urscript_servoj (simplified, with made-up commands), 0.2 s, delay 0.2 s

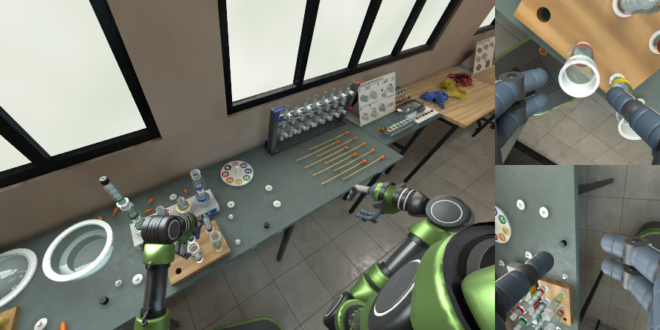R joints 59 4 134 68 -104 136, 391 -433 1109, 37 17 -91, -83 -38 -41, 41, tips 0 -29 145, 12 28 147, -12 28 147. L joints -11 -7 126 14 -85 159, 429 131 954, -6 4 -100, 82 -57 -7, 51, tips 0 34 146, 12 -34 147, -12 -33 146. Torso joints 687. Base. Camera 110 -16 1692, 66 -12 -74, -18 -98 0
right: servoj([1.0266, 0.0690, 2.3327, 1.1784, -1.8226, 2.3770])
right: rq_move(173)
right: set_thumb([0.000, -0.029, 0.145])
right: set_index([0.012, 0.028, 0.147])
right: set_middle([-0.012, 0.028, 0.147])
left: servoj([-0.1863, -0.1288, 2.1958, 0.2466, -1.4844, 2.7766])
left: rq_move(153)
left: set_thumb([0.000, 0.034, 0.146])
left: set_index([0.012, -0.034, 0.147])
left: set_middle([-0.012, -0.033, 0.146])
set_torso([0.687])
set_base([0.000, 0.000, 0.0000])

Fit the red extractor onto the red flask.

right: set_thumb([0.000, -0.030, 0.145])
right: set_index([0.012, 0.029, 0.147])
left: servoj([-0.1922, -0.1569, 2.1074, 0.2409, -1.3722, 2.7503])
left: rq_move(155)
left: set_thumb([0.000, 0.033, 0.146])
left: set_index([0.012, -0.033, 0.147])
set_base([0.000, 0.000, -0.0003])
